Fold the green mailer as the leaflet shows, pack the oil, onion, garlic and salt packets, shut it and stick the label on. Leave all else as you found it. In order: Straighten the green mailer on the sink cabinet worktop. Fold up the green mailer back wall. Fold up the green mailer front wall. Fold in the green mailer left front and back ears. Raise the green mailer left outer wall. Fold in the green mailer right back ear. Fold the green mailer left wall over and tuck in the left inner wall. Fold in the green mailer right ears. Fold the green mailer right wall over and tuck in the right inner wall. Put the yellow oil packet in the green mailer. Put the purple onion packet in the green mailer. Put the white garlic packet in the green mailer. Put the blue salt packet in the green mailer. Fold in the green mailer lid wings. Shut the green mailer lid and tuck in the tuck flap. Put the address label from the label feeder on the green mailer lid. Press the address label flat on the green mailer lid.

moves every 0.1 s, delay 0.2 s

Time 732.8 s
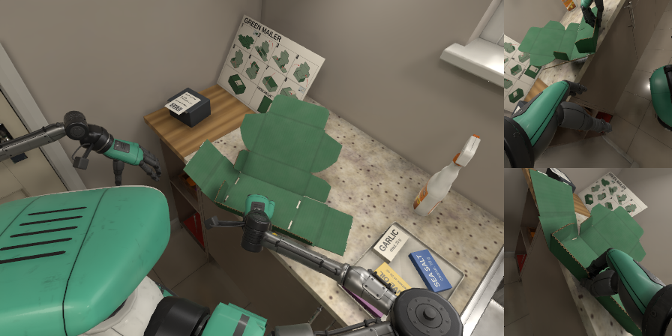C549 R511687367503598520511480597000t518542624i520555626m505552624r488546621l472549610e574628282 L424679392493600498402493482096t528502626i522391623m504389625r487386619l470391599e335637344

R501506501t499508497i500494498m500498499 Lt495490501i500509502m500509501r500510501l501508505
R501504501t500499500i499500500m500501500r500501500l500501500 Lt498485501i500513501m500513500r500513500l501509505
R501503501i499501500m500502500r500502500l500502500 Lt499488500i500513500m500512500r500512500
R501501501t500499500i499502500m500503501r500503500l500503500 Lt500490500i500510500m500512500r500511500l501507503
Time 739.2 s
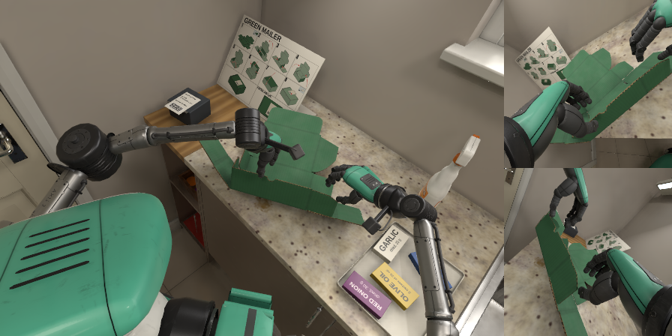C549 R565657372476590537452456576031t515524625i521570626m504570625r488571621l472572610e579643256 L518649382497600495454495411037t515479624i521427625m504427626r488426622l472424609e424618360

L499501500t500497500i500503500m500504500r500503500l500503500
L499509499t500495500i500505500m500506500r500505500l500505500e496498501
L498517498i500505500m500506500r500505500l500505500
L497519497t500496500i500505500m499506500r500505500l500505500
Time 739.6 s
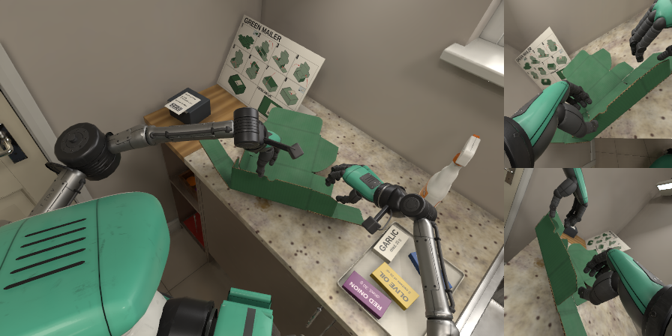C549 R564658372476590537452456576031t515524625i521570626m504570625r488571621l472572610e579644256 L517651382498600495454495411032t515477624i521430625m505430626r488429622l472427609e423618360

L497518497t500496500i500505500m499506500r500505500l500505500
L498516497t500496500i500505500m500506500r500505500l500505500
L499514497t500495500i500505500m500506500r500505500l500505500
L499511498t500496500i500505500m500506500r500505500l501505500
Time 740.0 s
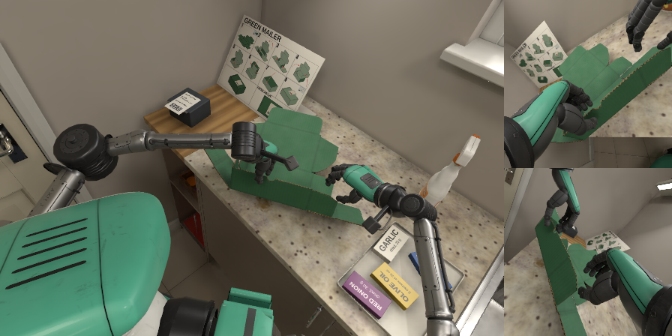C549 R564658372476590537452456576031t515524625i521570626m504570625r488571621l472572610e579644256 L516659380498600495454495411020t515472624i521436625m504438626r488435622l472433609e421621362

L499509498t500496500i500506500m500506499r500505500l501505500
L500506499t500495500i500506500m500506499r500505500l500505500
L500504499t500495500i500506500m500506500r500505500l500505500
L499504499t500495500i500506500r500506500l500505500
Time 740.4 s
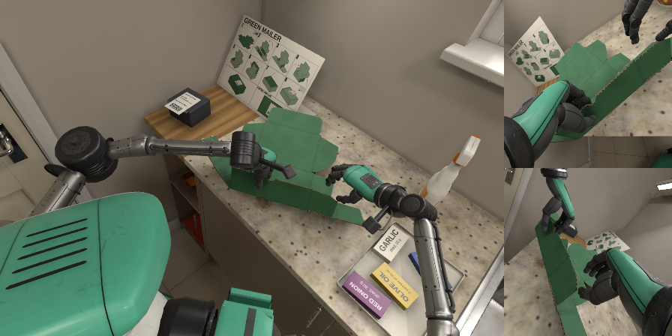C549 R564658372476590537452456576031t515524625i521570626m504570625r488571621l472572610e579644256 L516663380498600495454495411007t515466625i521443626m504445625r488441622l473439609e420623363

L499504499t500495500i500505500m500503500r500506500l500505500
Lt500499499i500502499r500506500l500506500
L500501499t501486495i500507497m501504498r500506500l500507500
L499505496t503474488i499514493m501507496
